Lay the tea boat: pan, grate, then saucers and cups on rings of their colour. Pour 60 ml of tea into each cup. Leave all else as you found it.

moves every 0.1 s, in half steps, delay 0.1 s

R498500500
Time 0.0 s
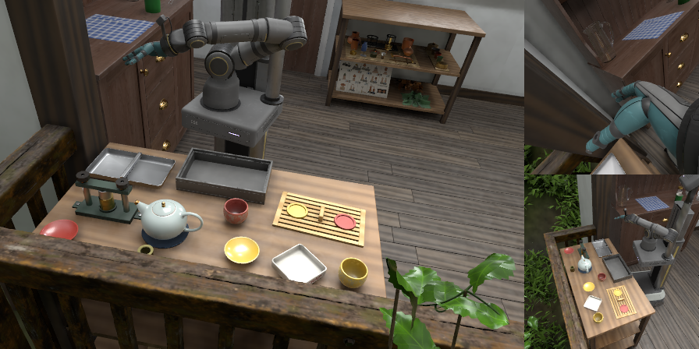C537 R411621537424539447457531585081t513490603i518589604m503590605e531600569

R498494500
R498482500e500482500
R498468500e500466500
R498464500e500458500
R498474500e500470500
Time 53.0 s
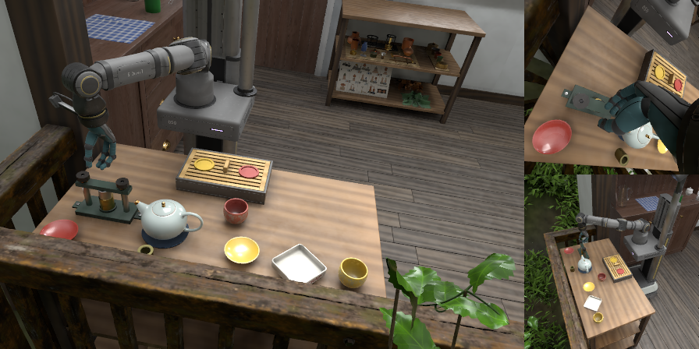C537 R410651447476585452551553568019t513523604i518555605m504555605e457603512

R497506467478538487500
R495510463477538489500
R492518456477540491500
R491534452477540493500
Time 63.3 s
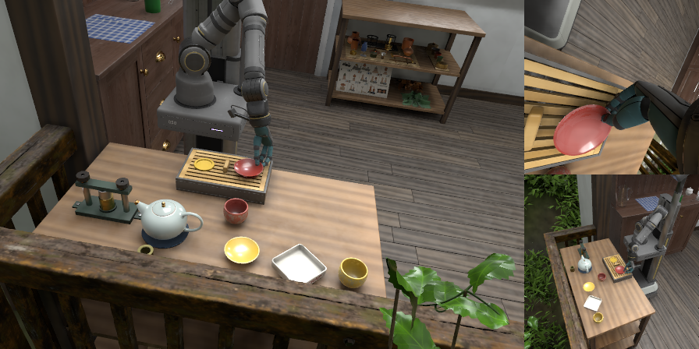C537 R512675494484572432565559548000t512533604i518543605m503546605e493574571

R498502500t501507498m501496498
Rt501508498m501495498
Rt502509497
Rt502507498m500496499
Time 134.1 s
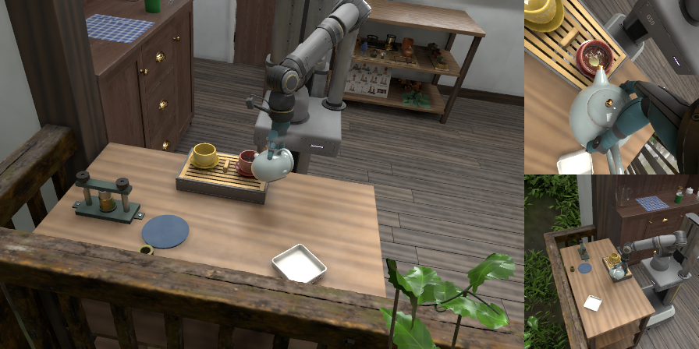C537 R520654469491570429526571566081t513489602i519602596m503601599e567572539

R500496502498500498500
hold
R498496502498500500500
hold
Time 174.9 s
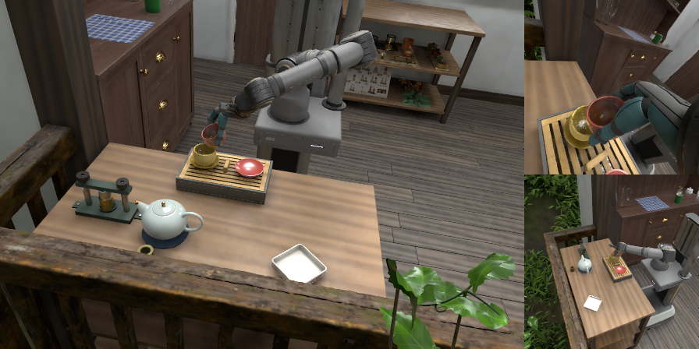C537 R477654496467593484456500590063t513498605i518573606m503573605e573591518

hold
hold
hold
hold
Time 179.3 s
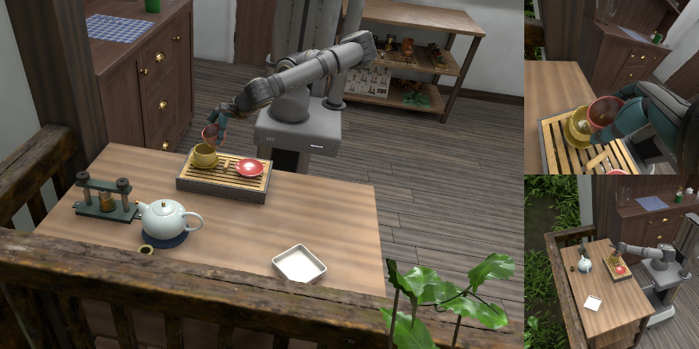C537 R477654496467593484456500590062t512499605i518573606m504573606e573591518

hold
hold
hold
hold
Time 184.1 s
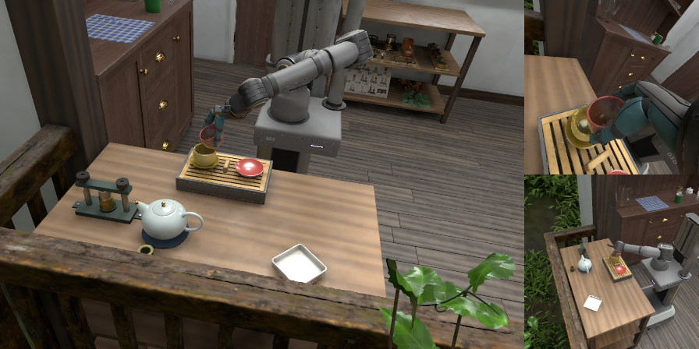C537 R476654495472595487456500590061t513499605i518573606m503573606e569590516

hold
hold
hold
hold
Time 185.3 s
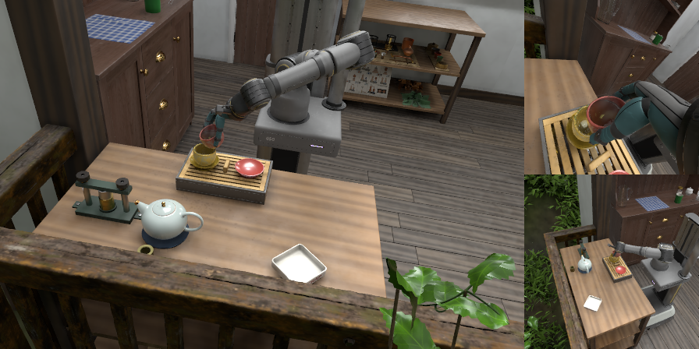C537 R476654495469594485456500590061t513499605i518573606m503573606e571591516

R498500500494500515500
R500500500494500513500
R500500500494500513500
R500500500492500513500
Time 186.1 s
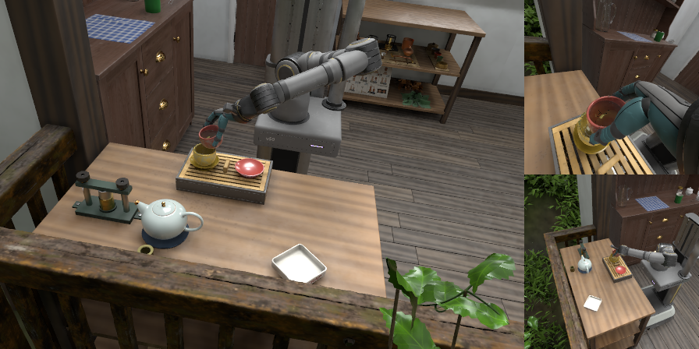C537 R475654495454586477456500590061t513499605i518573606m503573606e578596519

R494500497494500515500
R494502497492500513500
R492502497492500513500
R494502497494500513500
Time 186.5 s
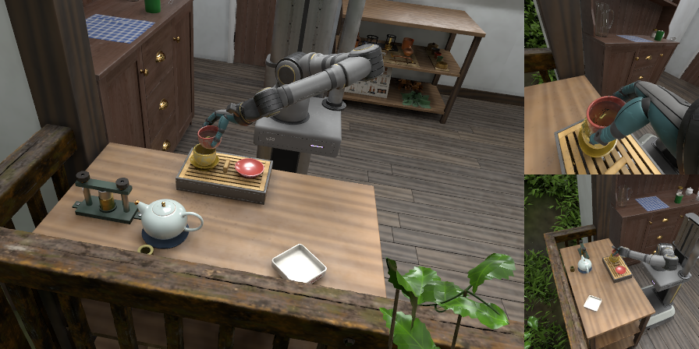C537 R474654495446580474456500590061t513499605i518573606m503573606e581600519

R494500497494500513500
R494500497494500513500
R492502497492500513500
R492502497492500513500
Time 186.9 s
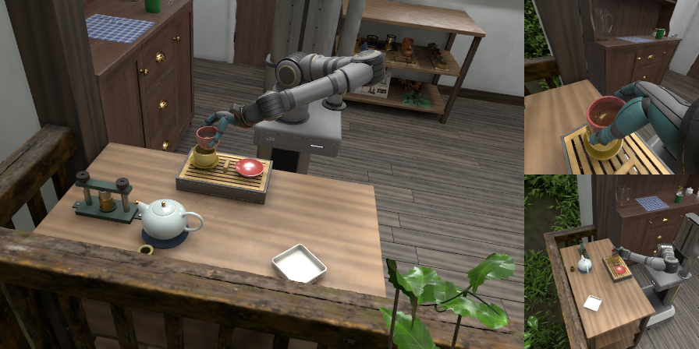C537 R473655494440574470456500590061t512499605i518573606m503573606e583604519

R494502497494500513500
R494500497494500513500
R496500497495500509500
R496500499497500508500
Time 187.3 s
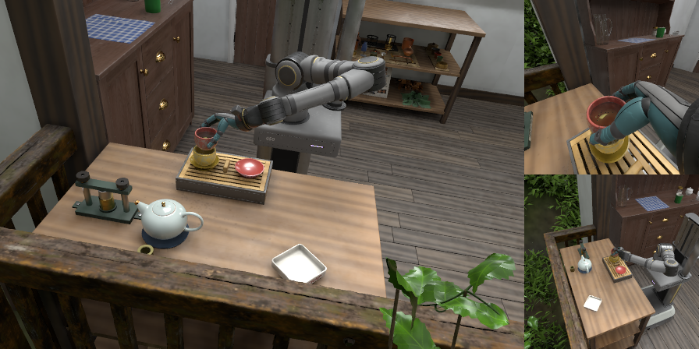C537 R472655494433567468456500590061t512499605i518573606m503573606e585608519

hold
hold
hold
hold
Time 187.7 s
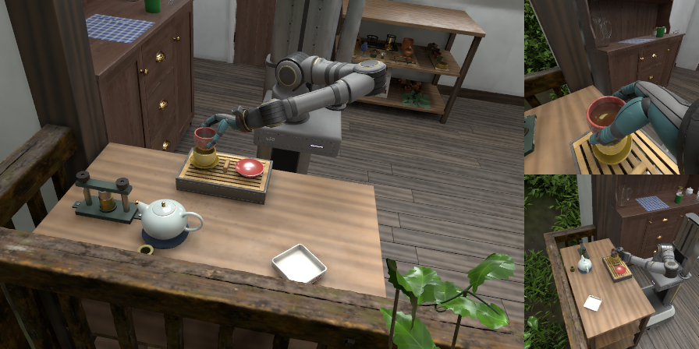C537 R472655493431564467456499590061t512499605i518573606m503573606e586611519

hold
hold
hold
hold
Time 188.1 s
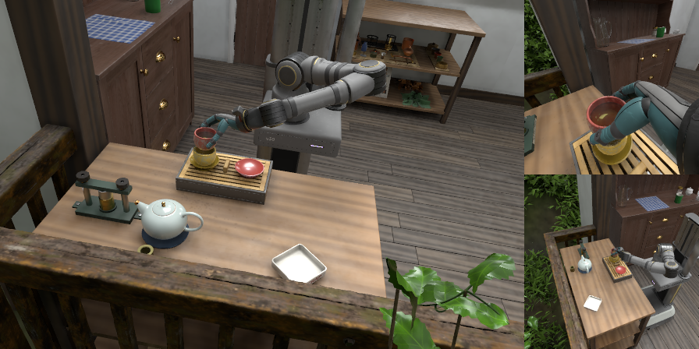C537 R472655494431564467456499590061t512499605i518573606m503573606e586611519

hold
hold
hold
hold
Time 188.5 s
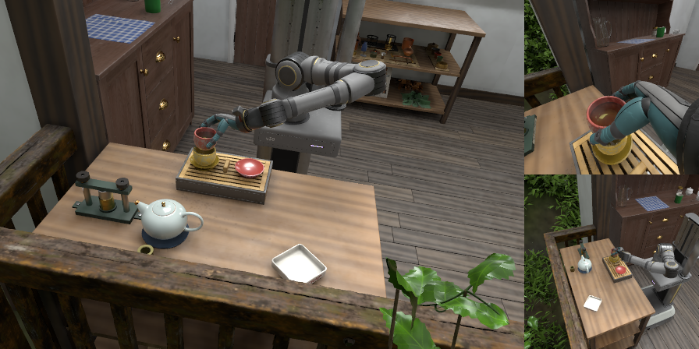C537 R472655494431565467456499590061t512499605i518573606m503573606e586610519

hold
hold
hold
hold
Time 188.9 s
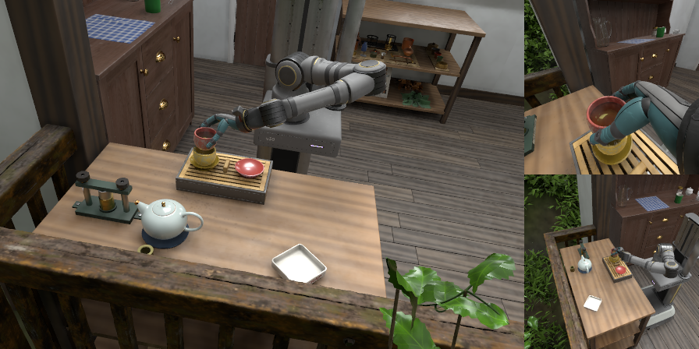C537 R472655494431565467456499590061t512499605i518573606m503573606e586610519

hold
hold
hold
hold
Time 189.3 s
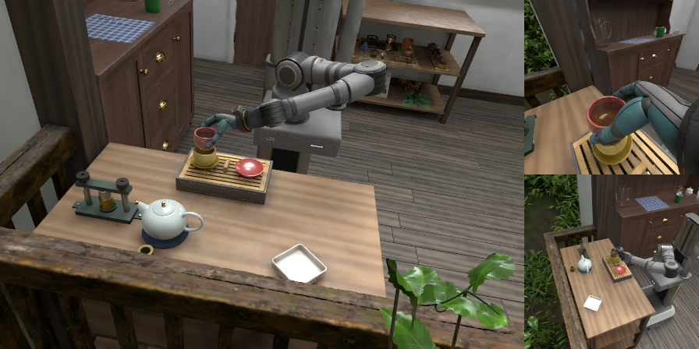C537 R472655494431565467456499590061t512499605i518573606m503573606e586610519

hold
hold
hold
hold
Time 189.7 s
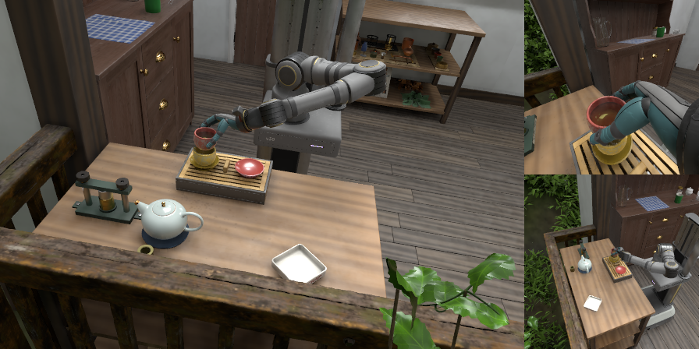C537 R472655493431565467456499590061t512499605i518573606m503573606e586610519

hold
hold
hold
hold
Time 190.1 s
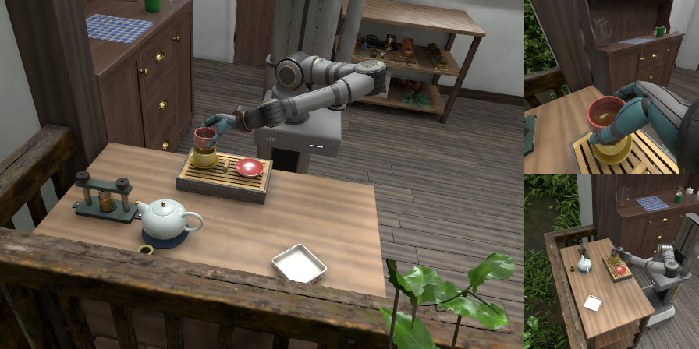C537 R472655494431565467456499590061t512499605i518573606m503573606e586610519

hold
hold
hold
hold
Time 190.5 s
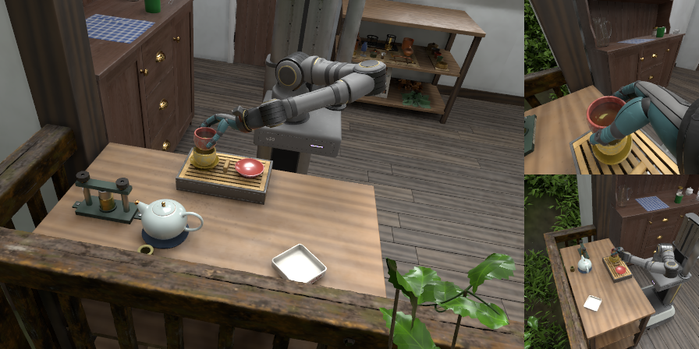C537 R472655494431565467456499590061t512499605i518573606m503573606e586610519

hold
hold
hold
hold
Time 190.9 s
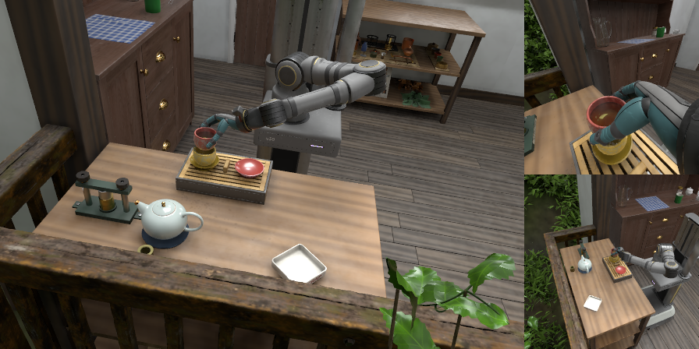C537 R472655494431565467456499590061t512499605i518573606m503573606e586610519

hold
hold
hold
hold
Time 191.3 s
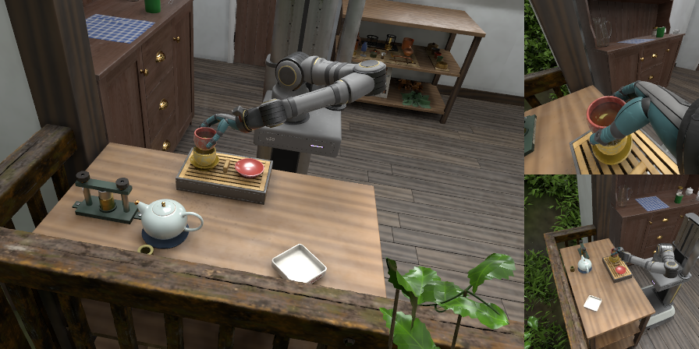C537 R472655494431565467456499590061t512499605i518573606m503573606e586610519

hold
hold
hold
hold
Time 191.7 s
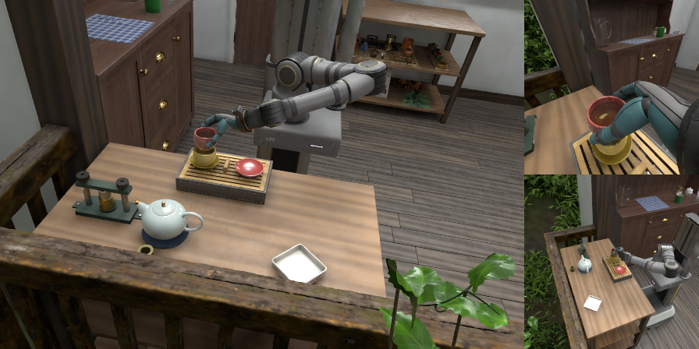C537 R472655493431565467456499590061t512499605i518573606m503573606e586610519

hold
hold
hold
hold
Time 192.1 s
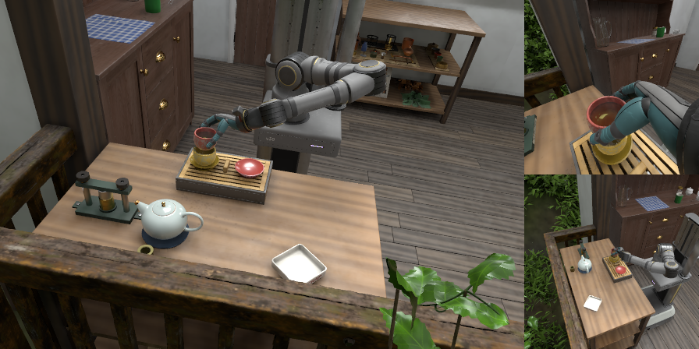C537 R472655493431565467456499590061t512499605i518573606m503573606e586610519

hold
hold
hold
Rt501512502
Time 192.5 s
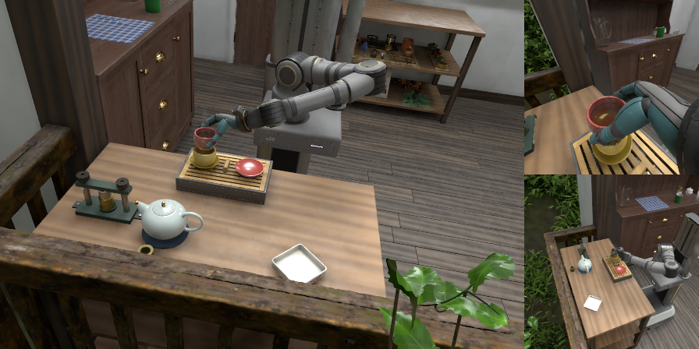C537 R472655494431565467456499590061t512499605i518573606m503573606e586610519

hold
hold
hold
hold
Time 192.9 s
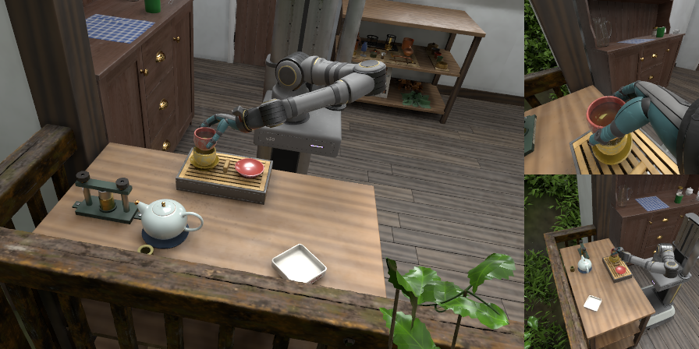C537 R472655494431565467456499590062t513498605i518573606m503573606e586610519

hold
hold
hold
hold
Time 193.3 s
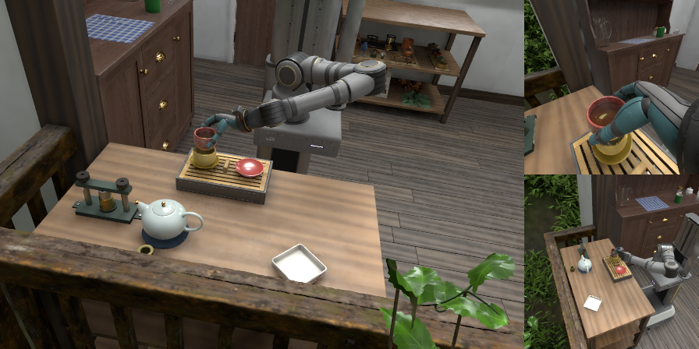C537 R472655494431565467456499590062t513498605i518573606m503573606e586610519

hold
hold
hold
hold
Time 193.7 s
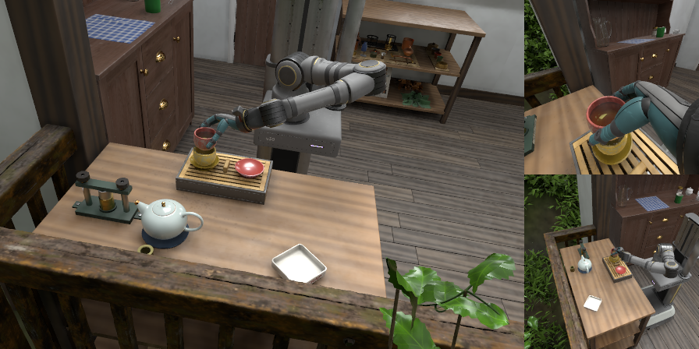C537 R472655494431565467456499590062t513498605i518573606m503573606e586610519

hold
hold
hold
hold
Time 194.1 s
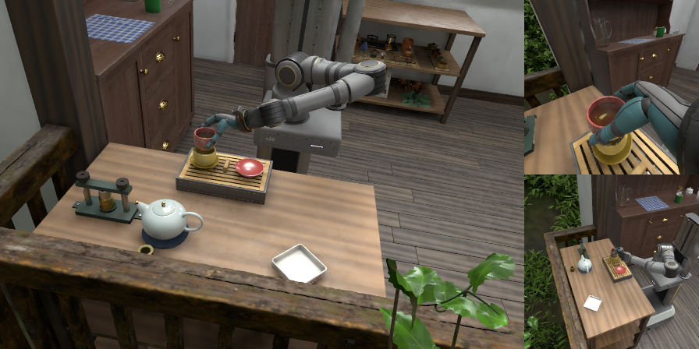C537 R472655494431565467456499590062t513498605i518573606m503573606e586610519

hold
hold
hold
hold
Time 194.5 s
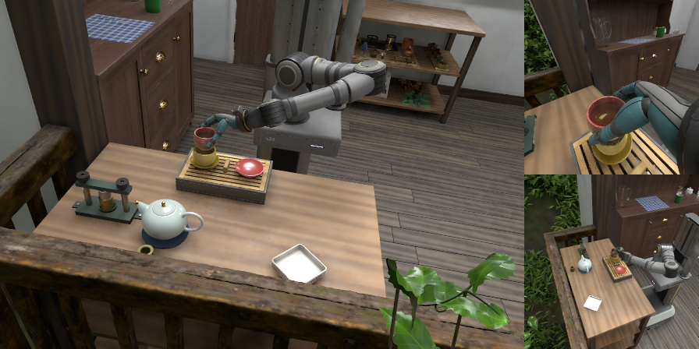C537 R472655494431565467456499590062t513498605i518573606m503573606e586610519

hold
hold
hold
hold
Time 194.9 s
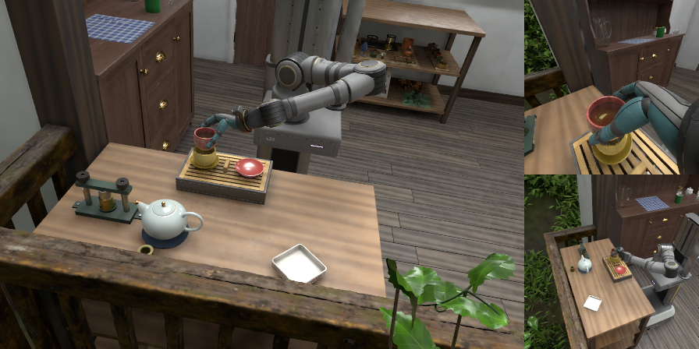C537 R472655494431565467456499590062t513498605i518573606m503573606e586610519

hold
hold
hold
hold
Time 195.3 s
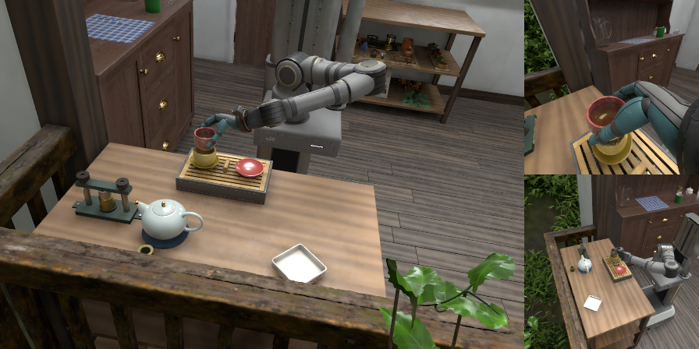C537 R472655494431565467456499590062t513498605i518573606m503573606e586610519

hold
hold
hold
hold
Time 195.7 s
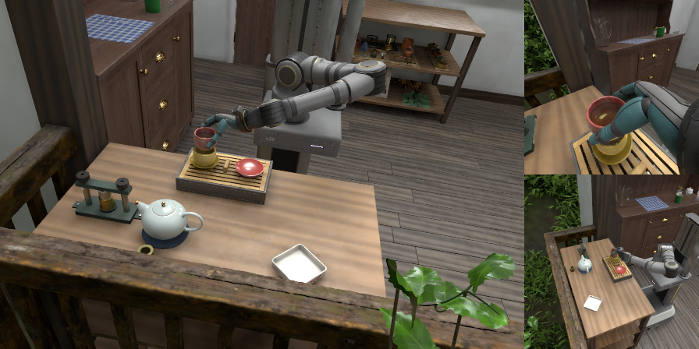C537 R472655493431565467456499590062t513498605i518573606m503573606e586610519

hold
hold
hold
hold
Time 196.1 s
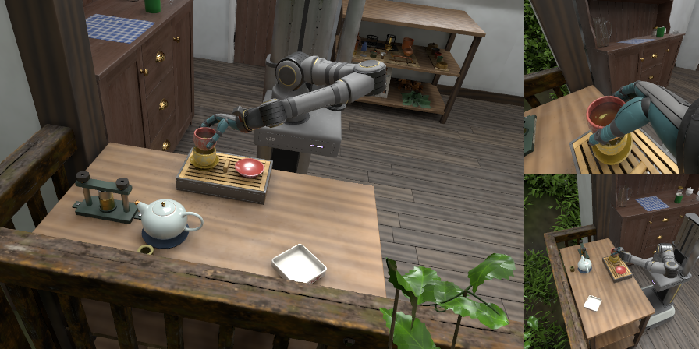C537 R472655493431565467456499590062t513498605i518573606m503573606e586610519

hold
hold
hold
hold
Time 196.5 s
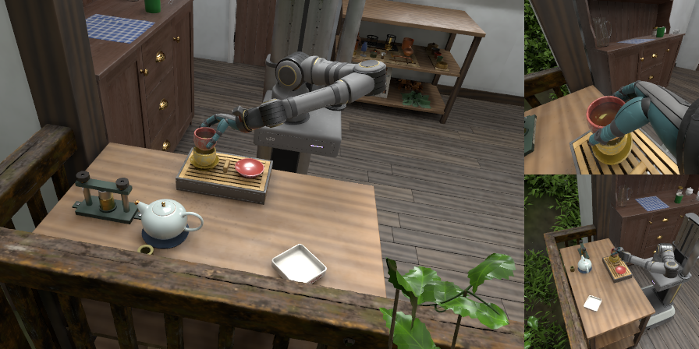C537 R472655494431565467456499590062t513498605i518573606m503573606e586610519

hold
hold
hold
hold
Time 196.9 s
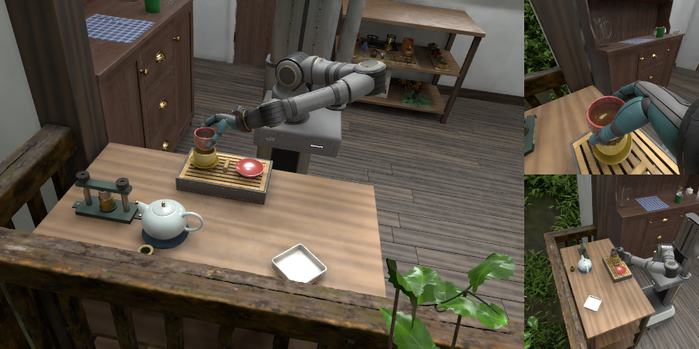C537 R472655494431565467456499590062t513498605i518573606m503573606e586610519

hold
hold
hold
hold
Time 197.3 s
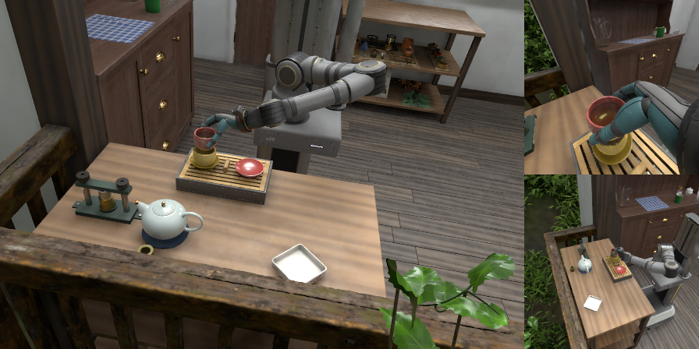C537 R472655494431565467456499590062t513498605i518573606m503573606e586610519

hold
hold
hold
hold
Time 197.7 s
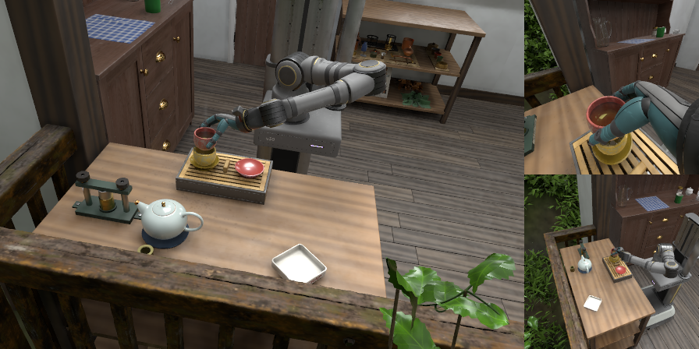C537 R472655494431565467456499590062t513498605i518573606m503573606e586610519

hold
hold
hold
hold
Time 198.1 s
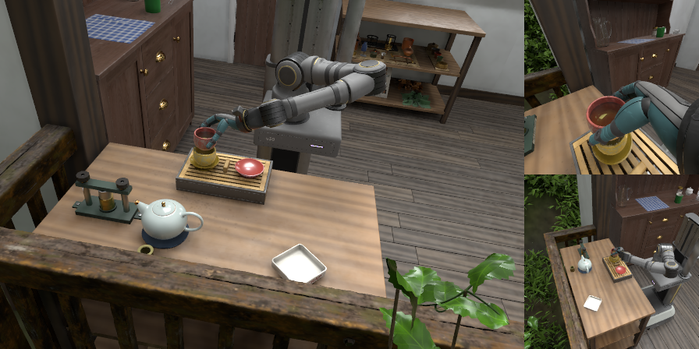C537 R472655494431565467456499590062t513498605i518573606m503573606e586610519

hold
hold
hold
hold
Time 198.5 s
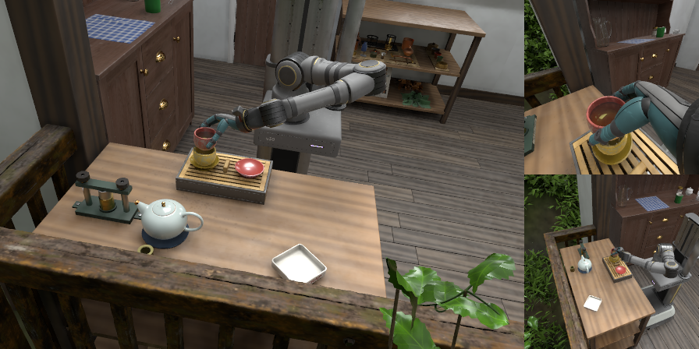C537 R472655494431565467456499590062t513498605i518573606m503573606e586610519

hold
hold
hold
hold
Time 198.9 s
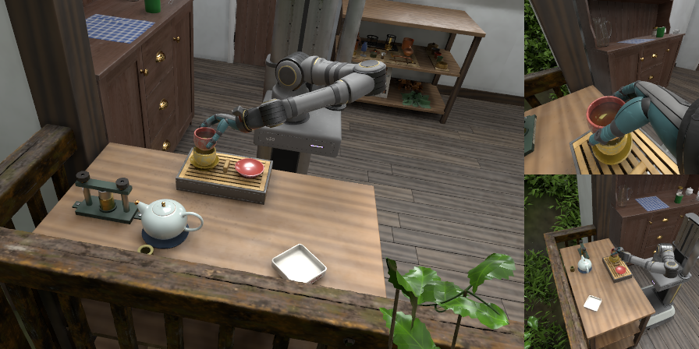C537 R472655494431565467456499590062t513498605i518573606m503573606e586610519

hold
hold
hold
hold
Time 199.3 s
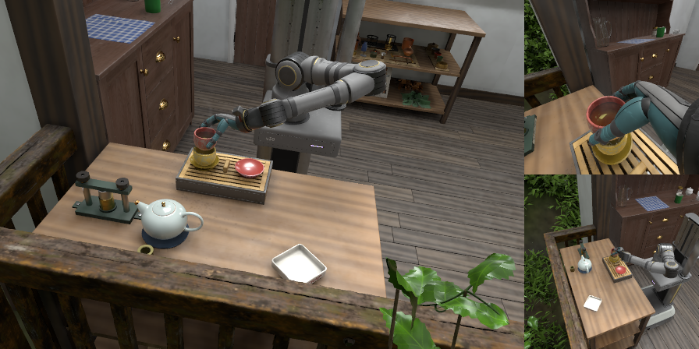C537 R472655494431565467456499590062t513498605i518573606m503573606e586610519

hold
hold
hold
hold
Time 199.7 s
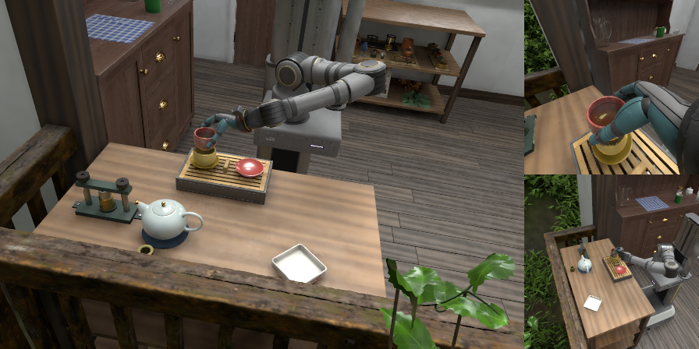C537 R472655494431565467456499590062t513498605i518573606m503573606e586610519

hold
hold
hold
hold
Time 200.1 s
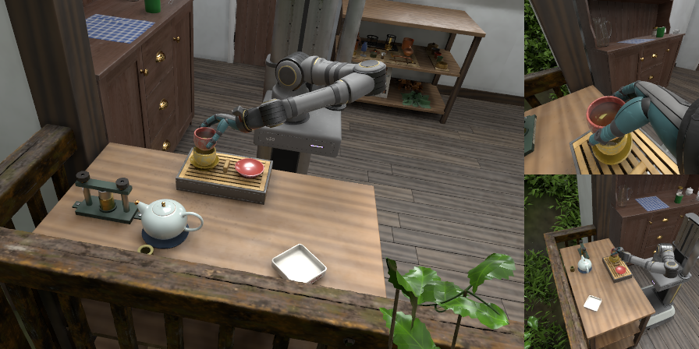C537 R472655494431565467456499590062t513498605i518573606m503573606e586610519

hold
hold
hold
hold
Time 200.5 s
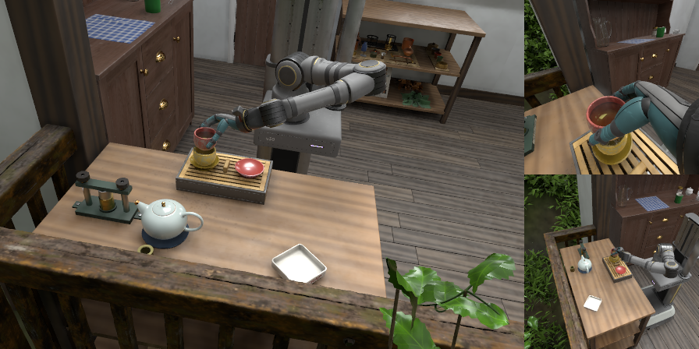C537 R472655493431565467456499590062t513498605i518573606m503573606e586610519

hold
hold
hold
hold
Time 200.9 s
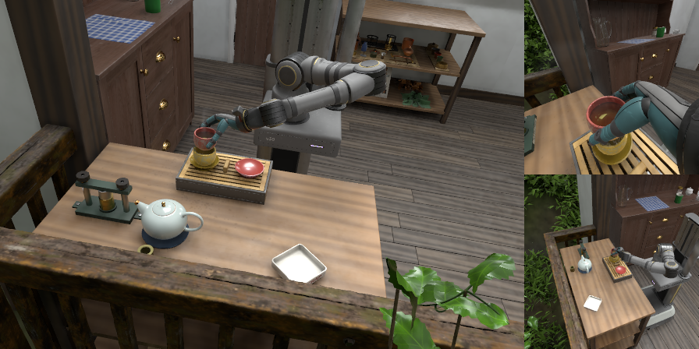C537 R472655494431565467456499590062t513498605i518573606m503573606e586610519

hold
R498496500500500498500
R498494500501500496500
R504490499
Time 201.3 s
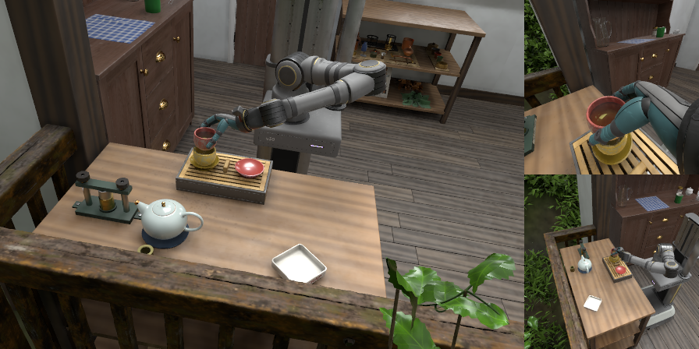C537 R472655493431565467456499590062t513498605i518573606m503573606e586610519

R512490498501500496500
R523494495
R531498494
R541500494
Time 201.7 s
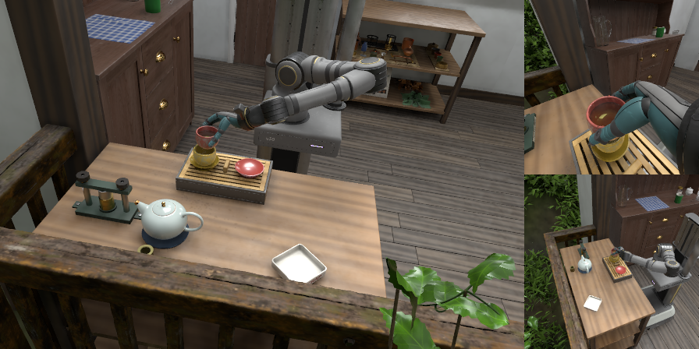C537 R474653493433566467456500590062t513498605i518573606m503573606e587609521

R550500493
R558502492
R562502491
R564502491500500498500
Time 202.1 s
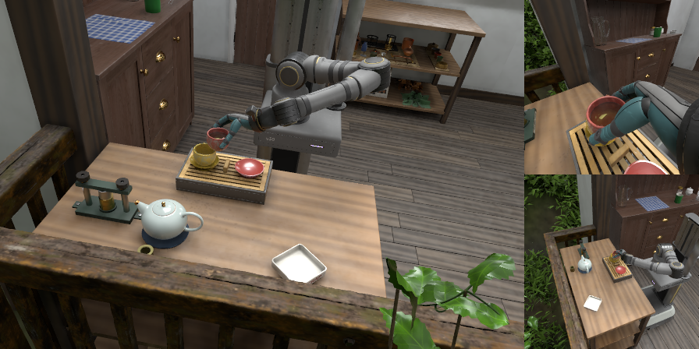C537 R482653492433566467456500590062t513498605i518573606m503573606e591611527

R564502491
R564502491
R564504491
R558512490
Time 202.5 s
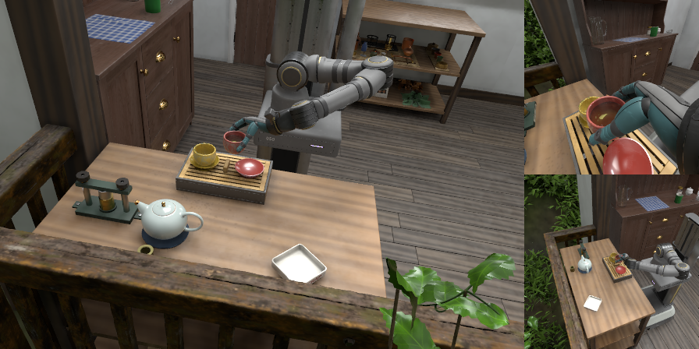C537 R494654490433566467456500590062t513498605i518573606m503573606e596612535

R548522493
R531530494
R517534496
R506532499
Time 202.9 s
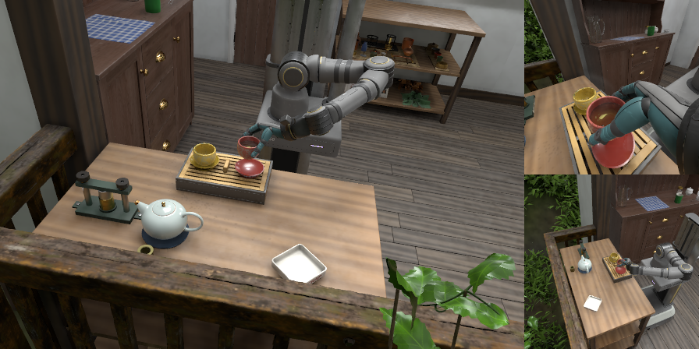C537 R504657489433566467456500590062t513498605i518573606m503573606e598615540

R500526498
R498518500
R498512500
hold
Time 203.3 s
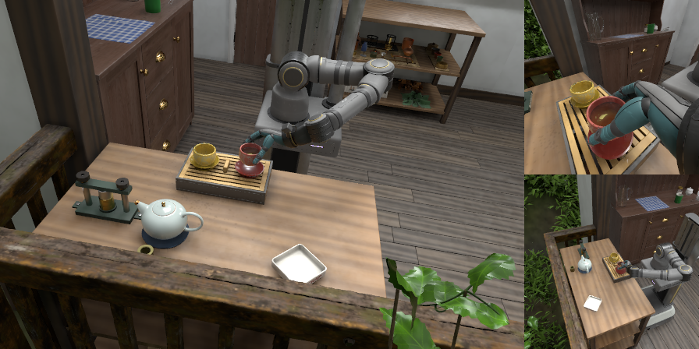C537 R505662489433567467456500590062t513498605i518573606m503573606e599617539

hold
hold
hold
hold
